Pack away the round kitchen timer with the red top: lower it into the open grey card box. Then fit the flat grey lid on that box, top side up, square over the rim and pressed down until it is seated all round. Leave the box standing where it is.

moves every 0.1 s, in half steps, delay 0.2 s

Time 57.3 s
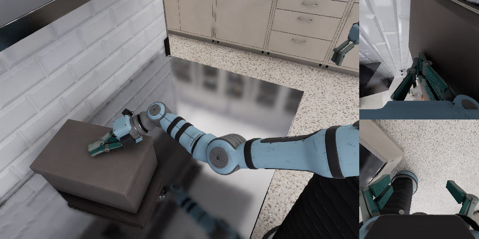C547 R662658463500600500597500525120e670609404 L423651363408534479533594508000e519624334

L537432507500498500540
L538432506500498500540
L536440505
L529448506
L524458504
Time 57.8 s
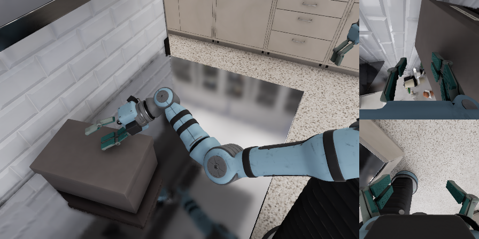C547 R661657463500600500597500525120e670609404 L431638365409536480535593508068e518626328

L517468503
L514476502
L508484503
L504494500
hold
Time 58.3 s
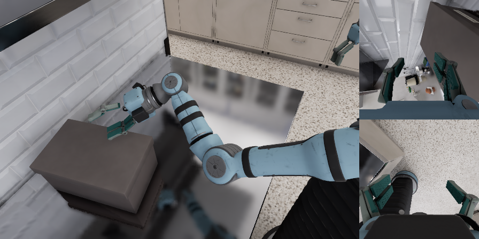C547 R661658463500600500597500525120e670609404 L437628366409536479535593508070e517625328

hold
hold
hold
hold
hold
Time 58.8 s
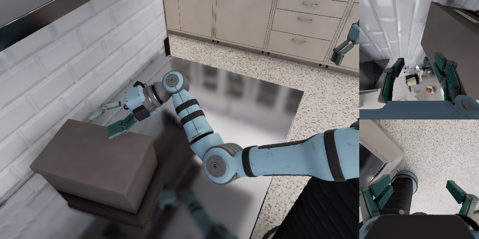C547 R661658463500600500597500525120e670609404 L437627367409536479535593508070e517625328

hold
hold
hold
hold
hold
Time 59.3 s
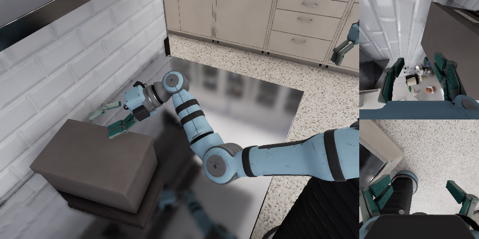C547 R661658463500600500597500525120e670609404 L437627367409536479535593508070e517625328

done
